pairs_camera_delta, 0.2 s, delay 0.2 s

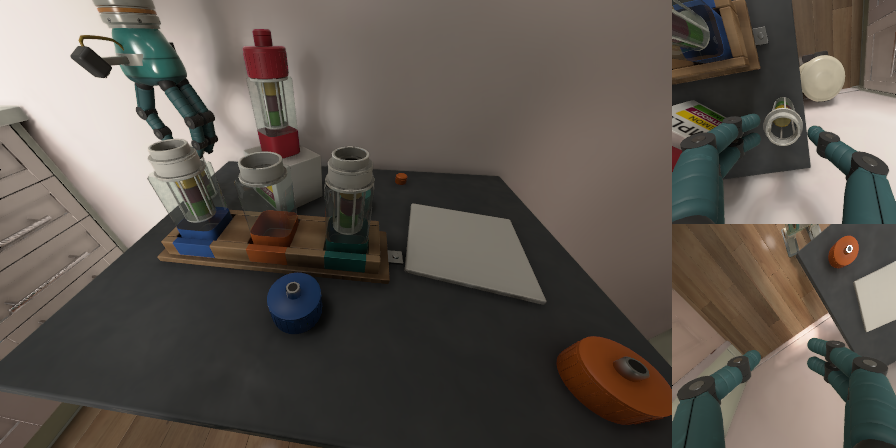R 455 -38 67, -2 74 67, -76 -45 47, 51, tips 0 -35 145, 12 34 147, -12 34 146. L -255 -136 378, 0 77 64, -94 -22 25, 52, tips 0 35 146, 12 -34 147, -12 -34 147. Base. Head 20 40. Camera 243, 0 -77 -64

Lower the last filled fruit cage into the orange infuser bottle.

R: position x=+0 y=+0 z=+0 grip=+1 thumb thumb_x=+0 thumb_y=+0 thumb_z=+0 index index_x=+0 index_y=+1 index_z=+0 middle middle_x=+0 middle_y=+0 middle_z=+0 | L: position x=+0 y=+3 z=+2 grip=-9 thumb thumb_x=+0 thumb_y=-6 thumb_z=+0 index index_x=+0 index_y=+5 index_z=+0 middle middle_x=+0 middle_y=+5 middle_z=+0 | base forward=+0 left=+0 turn_left=+0.0
